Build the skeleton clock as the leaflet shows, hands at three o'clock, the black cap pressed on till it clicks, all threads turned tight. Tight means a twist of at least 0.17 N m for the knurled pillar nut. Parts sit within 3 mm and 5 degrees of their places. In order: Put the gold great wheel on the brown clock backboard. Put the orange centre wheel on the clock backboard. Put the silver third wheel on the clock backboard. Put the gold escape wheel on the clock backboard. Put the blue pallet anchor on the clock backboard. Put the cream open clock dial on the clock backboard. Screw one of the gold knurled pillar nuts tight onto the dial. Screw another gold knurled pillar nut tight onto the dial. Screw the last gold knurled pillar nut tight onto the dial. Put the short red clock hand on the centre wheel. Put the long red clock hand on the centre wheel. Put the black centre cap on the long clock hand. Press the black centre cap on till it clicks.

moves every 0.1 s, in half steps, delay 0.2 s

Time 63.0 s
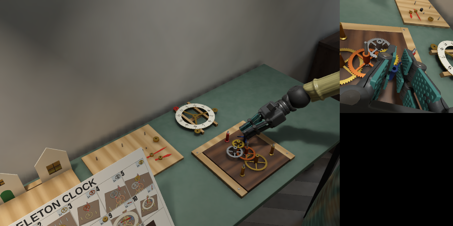C540 R575705466418552475472501596012e704596436

hold
R496498499
hold
R498498499502500501510
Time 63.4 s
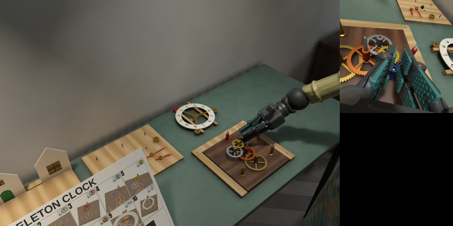C540 R575706466419553476472501596012e703597437

hold
R496498499
hold
R501496498
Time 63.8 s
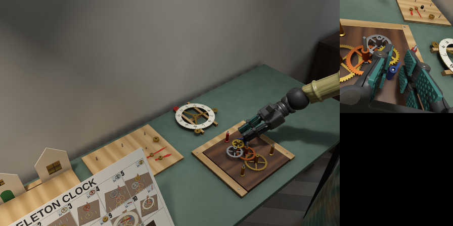C540 R575706466419553476472500596022e703597437

R501494498
R501484498
R498468499
R498458499500500500527e517490487
